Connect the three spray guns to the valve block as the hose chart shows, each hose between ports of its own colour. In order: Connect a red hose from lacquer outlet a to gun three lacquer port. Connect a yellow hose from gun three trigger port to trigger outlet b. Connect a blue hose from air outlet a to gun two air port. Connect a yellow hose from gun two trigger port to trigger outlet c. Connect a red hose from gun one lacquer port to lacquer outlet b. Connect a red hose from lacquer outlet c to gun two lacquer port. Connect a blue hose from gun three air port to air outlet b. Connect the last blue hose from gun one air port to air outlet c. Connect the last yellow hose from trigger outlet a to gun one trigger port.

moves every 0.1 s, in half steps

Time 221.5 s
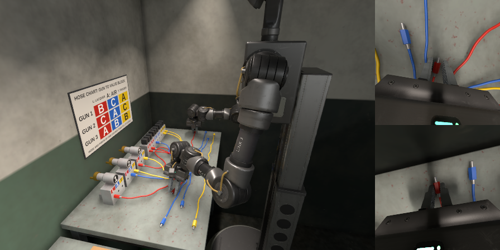C523 R511668594506595530598500480015e580614551 L480668431482596480413493548024e534617377

L513504525
L509504517500500500476
hold
hold
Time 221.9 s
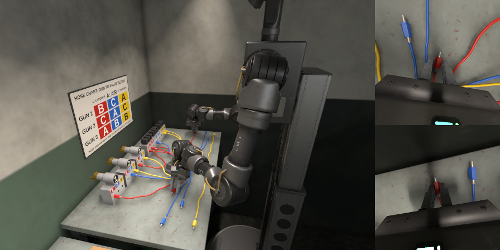C523 R511668594506595530598500480015e580614551 L481668433482596480413494548023e533617379

hold
L498504501502500501500
hold
hold
hold
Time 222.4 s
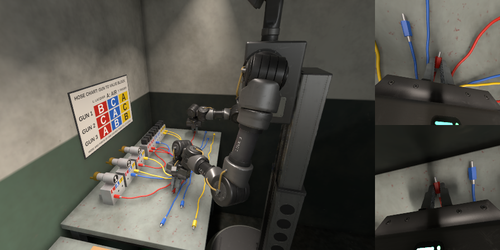C523 R511668594506595530598500480015e580614551 L482668434481596480413493548015e533617379

R497482495500494500500 L497492503500506500500
R491456487500484500500 L494476505500514500500
R479428471500466500500 L491456503498528499500
R466416454500452500500 L486442504499540498500
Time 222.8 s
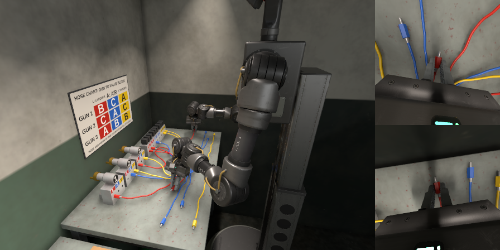C523 R509660591502595531600500492015e582614552 L480663435480596482418493557015e533617378

R443440427500444500500 L471438508499546498500
R422476406500442500500 L452444513496546499500
R408498395500440500500 L428466516496548499500
R406500395498440499500 L411488517496548499500
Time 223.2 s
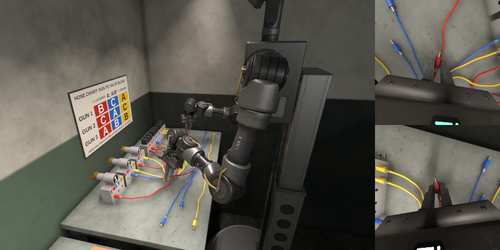C523 R495652574490595530595500532015e576614549 L471652437476596488442496581015e531617384

R409500393498442499500 L407500518498548499500
R412500395500444500500 L407498518498548501500
R414498395499442502500 L409498519498548499500
R412498395499442502500 L407500518498548499500
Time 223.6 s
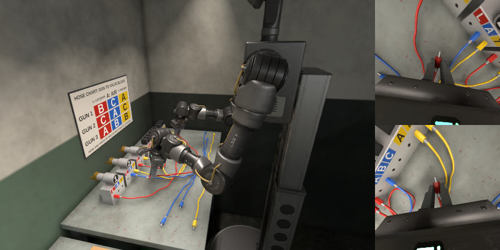C523 R476652552479595523573499568015e564614540 L452652441474596495473498596015e525616395

R410500396498442501500 L411508517498548499500
R411502400498442499500 L416516515498548499500
R414514416500442500500 L431526513498548499500
R420528441500444500500e435470479 L452532509500544500500
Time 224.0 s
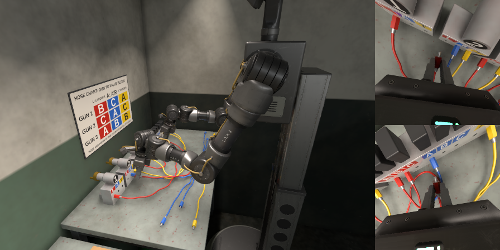C523 R458653532472595513539499592015e550610530 L435655444475597502507499600015e515611403

R442536472499462502500 L473530507499530502500
R464534495498482501500 L484522504499514502500
R486522504 L493510502
hold
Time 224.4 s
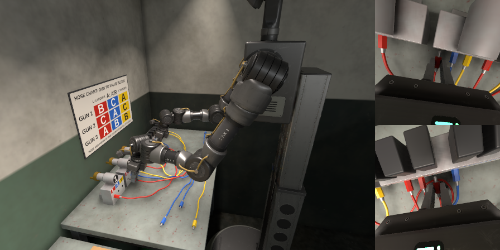C523 R449660528470595507522500598015e542606530 L431660445475597505521500598015e511609403

L501500498500500500500
hold
hold
hold
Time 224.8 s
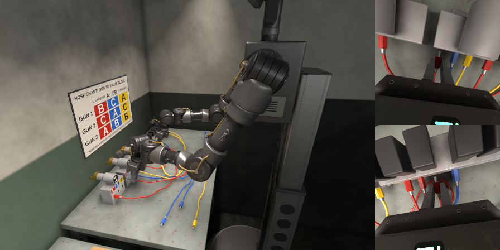C523 R449660528470595507522500597015e542606530 L431660445475597506521500598015e511609403

hold
R502502501
hold
R502500501
hold
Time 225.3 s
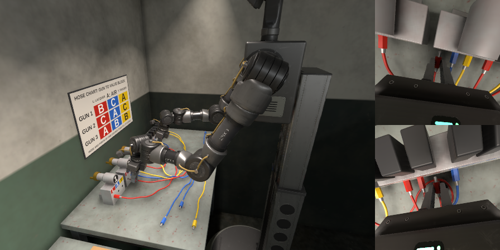C523 R449660529470595507522500597015e543606530 L431660445475597505521500598015e511609403

hold
R496500501 L495500503
R489500501 L490500505500502500500
R482498503 L484498506
R480498504 L480498504
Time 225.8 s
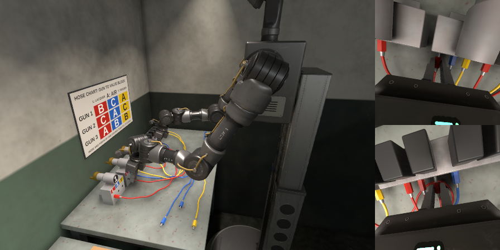C523 R448660529470595507522500597015e541605530 L430660445475597506522500598015e510608404

R478498504 L477498506
R473498507 L473500507
R471498508 L471500506
R466498509 L466502509
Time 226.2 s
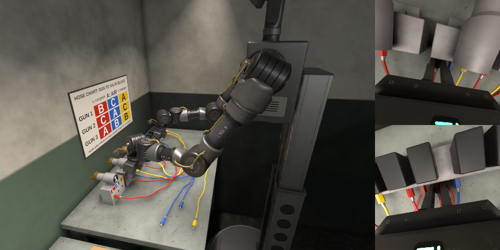C523 R445660529471596507522500598015e537602530 L427660446476597505522500598015e506606406

R469498507 L471502508
hold
R484498504 L484500504
R495498503 L495500503
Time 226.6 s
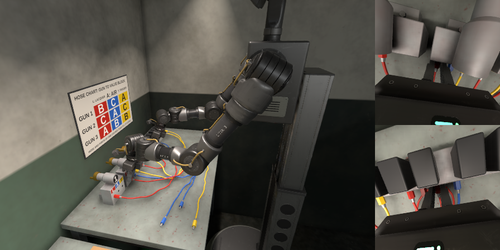C523 R444660530472596507522500598015e536601530 L426660446476597505522500598015e505605406

R502498501 L500500500
R506498500 L504500499
L504500499
hold
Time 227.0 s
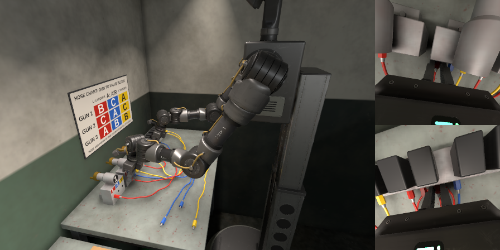C523 R444660530470595507522500598015e538604530 L426660446475597506522500598015e507607405

hold
R502498501500500500510 L502500501500500500510
R499498502 L500500500
R498498501
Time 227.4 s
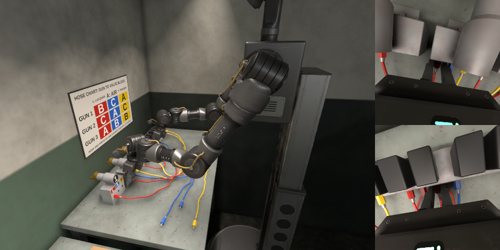C523 R444660530470595507522500598023e538603530 L426660446475597506522500598024e507607405

hold
L499500502
L500500500
hold
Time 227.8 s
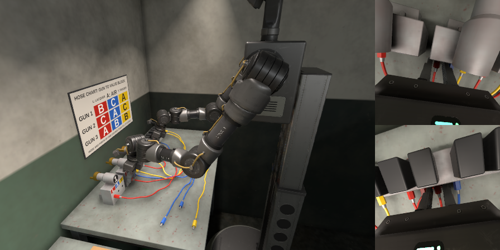C523 R444660530470595507522500598025e538603530 L426660446475597506522500598025e507607405

hold
hold
hold
R506480500500506500500 L504484501500494500500
R518462501500514500500 L509470497500486500500
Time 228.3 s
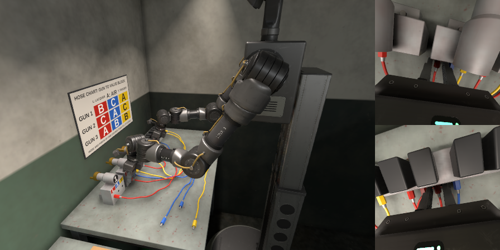C523 R444659530470595507523500597025e538603530 L427659446475597505520500598025e507607405

R550458513500532500500 L524460482500472500500
R585468530500548500500 L541462462499458502500
R610484543500558500500 L556474439498450501500
R619494548500558500500 L565490423498446501500
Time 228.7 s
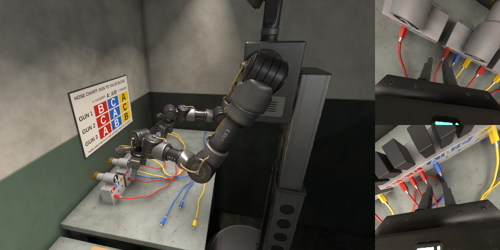C523 R459652535473595515551501586025e551610532 L434652439473596498494500600025e514611401

R623502551501558498500 L567502414498446501500
R621504551501558498500 L565504415499448502500
R624506554501560498500 L566506413499448502500e550516436
R624506552500560500500 L567506416498446501500
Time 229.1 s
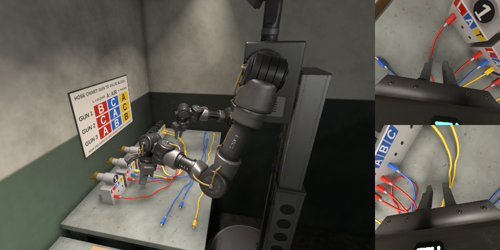C523 R484652545481595525581501558025e570615542 L447652422474596488458500591025e525616387

R624508552501560498500 L569508416498446499500
R625510550501560498500 L571508417498448499500
R623510549501558498500 L568510418498448501500
R622510547500558500500e591490531 L566510419498448501500
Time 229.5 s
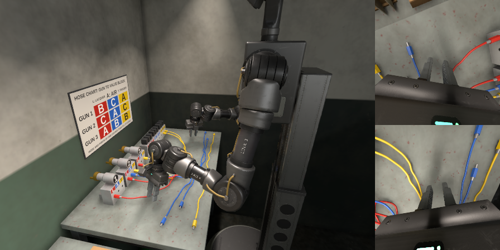C523 R509654555493595530598501520025e588614552 L461654405480596478427500568025e535616373

R616508545501558498500 L559508428498448501500
R604508542501556498500 L551506440499450502500
R576506533501548498500 L535504458500458500500
R550504521500536500500 L523504471498468499500
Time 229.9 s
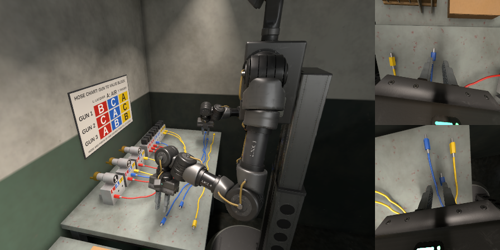C523 R530655563505595530598501482025e603612556 L472655392488595473408499539025e542615364

R524502511501518498500 L510502486498482499500
R507502504501506498500
R500500500
hold
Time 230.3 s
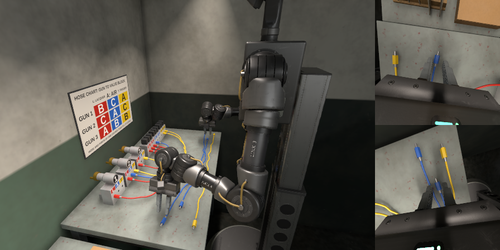C523 R533655565508595530596500473025e605611556 L473655390490595471405500532025e542615363

L500500500
hold
R499508498500496500496 L500508500
R495522494500492500500 L498524499
R495540494500488500500 L498540499
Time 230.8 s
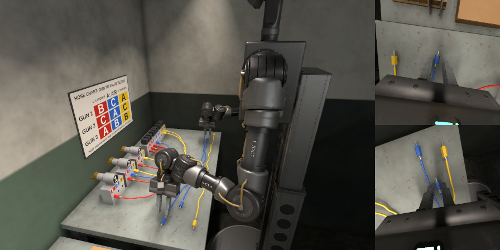C523 R533657564507595530597500476021e605612556 L473657390490595471405500532025e543615363

R497552497500486500500 L500552500
R498552499500488500500 L500550500
R500540500 L500538500
R500524500499498502500 L500522500
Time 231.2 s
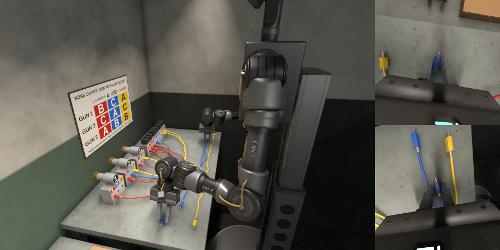C523 R532667564505595531599500483020e606613553 L473667390490595471405500532025e544615364

hold
L499504502
L500504500
R500512500499498498480 L500504500500500500475
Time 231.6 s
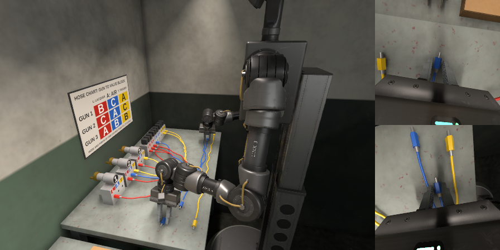C523 R532667564503595531599502483020e607613552 L473668390490595471405500532024e544615364

hold
hold
L498504501
hold
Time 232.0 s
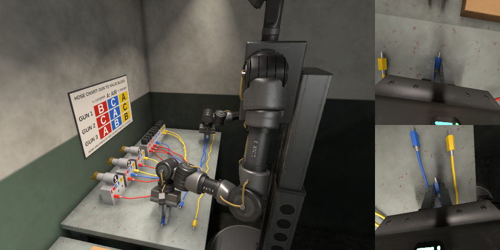C523 R532667564504595531599501484015e607613552 L474668390490595471405500532015e544615364

hold
R497492497499496498500 L496484507500506500500
R493474496499486498500 L495460517500514500500
R485444494500472500500 L491430531500528500500
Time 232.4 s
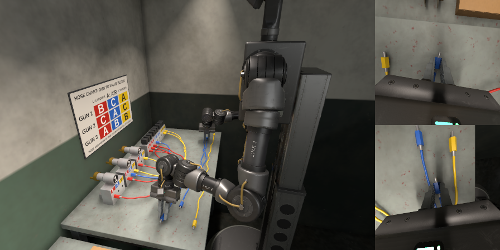C523 R531664563503595531600500491015e607613553 L473663392488595472408500538015e543615364

R476426489500458500500 L490418549500540500500
R447436482500452500500 L479438579500546500500
R416460479500450500500 L467472609501548498500
R394484477500452500500 L459496625501548498500
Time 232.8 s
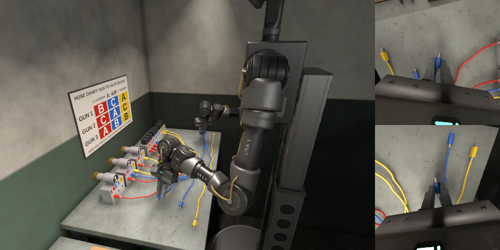C523 R519653560492595530597500525015e601614552 L468652410480595477425500566015e536616370

R388494477500450500500 L455502631500548500500
R388500477500450500500 L458500627500548500500
R390498476499450502500 L462498627502550501500
R393498474499450502500 L465498625502550499500
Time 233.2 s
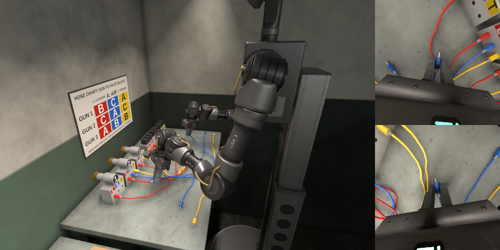C523 R496652555483595525582500557015e583616545 L459652436473595485452501588015e525615385

R392498476499450502500 L462500627502548499500
R388500477499450502500 L459500630502548501500
R388500477501452502500 L459500625502548501500
R388500475501450502500 L460500626502550501500
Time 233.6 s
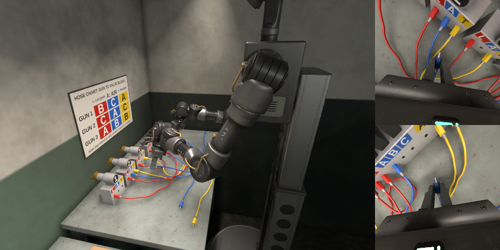C523 R473652550474595518557500582015e565615536 L451652462470595495485501599015e516612403

R396504479500450500500 L462502622502548501500
R407518489500450500500 L455516603502548501500
R427532499499454502500 L450532577502546501500
R453534503499468502500 L458540544502532499500e460466530
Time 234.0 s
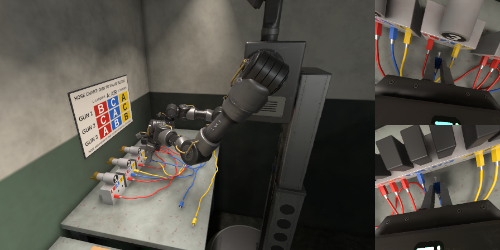C523 R455657548470595508526500597015e549609532 L442657482470595505519501598015e507604418

R474526503499486502500 L472534517502514499500
R493514502500496500500 L485520500502504501500
hold
R502500501
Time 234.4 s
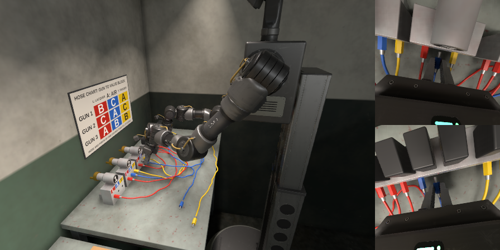C523 R453659548469595507522500598015e546608532 L439660483470595507522500598015e503601419

hold
hold
hold
R502500501
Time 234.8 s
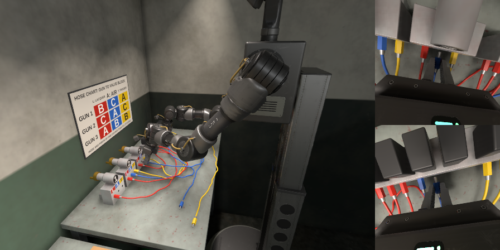C523 R453660548470595507522500598015e546608532 L439660483470595507522500598015e503601419

hold
R502500499
hold
hold
hold
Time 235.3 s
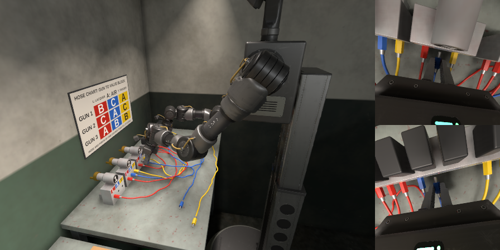C523 R453660548470595507522500598015e546608532 L439660483470595507522500598015e503601419

R496498501 L496500501
R491498502 L491498503
R484498504 L484498506
R480500504 L479500506
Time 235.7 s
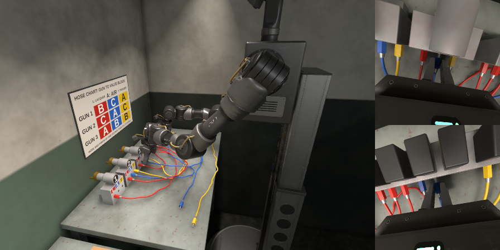C523 R451660549470595507522500598015e544607533 L437660484470595507522500598015e501599420

R477500506 L478500504
R473500507 L475500505
R471500508 L471500506
R466500509501500502500 L467500507
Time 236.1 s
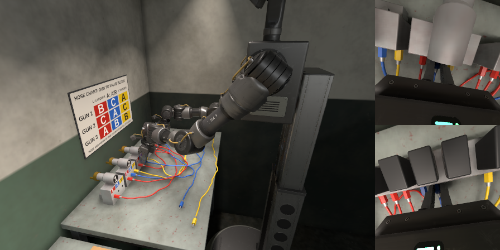C523 R448660549471596506522500598015e540604534 L434660484471596506522500598015e499596423

R469500507 L469502507
L475502505
R484500504 L484502504
R493500502 L494500500
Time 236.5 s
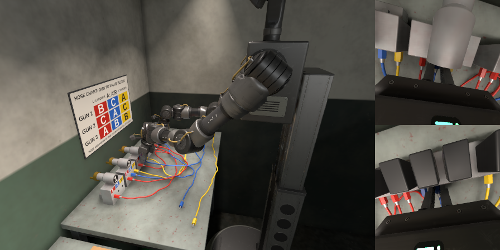C523 R448660549472596506522500598015e539603534 L434660484471596506522500598015e498596424

R500500500 L501500498
R504500499 L505500497
R504498499 L505500497
R506498500 L504500499
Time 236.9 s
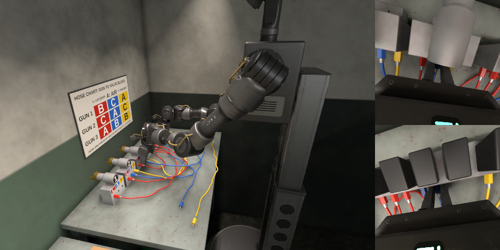C523 R448660549470595507522500598015e542605533 L434660484470595507522500598015e500598422

hold
hold
R502498501500500500510 L502500499500500500510
R500498500
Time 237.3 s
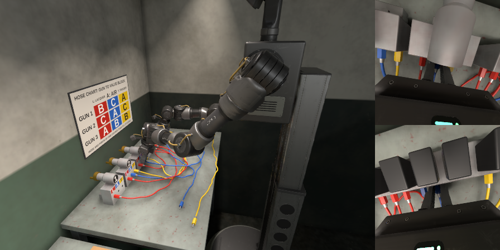C523 R448660549469595507522500598015e542605533 L434660484470595507522500598018e500598422

L502500499
R500498500 L500500500
hold
hold
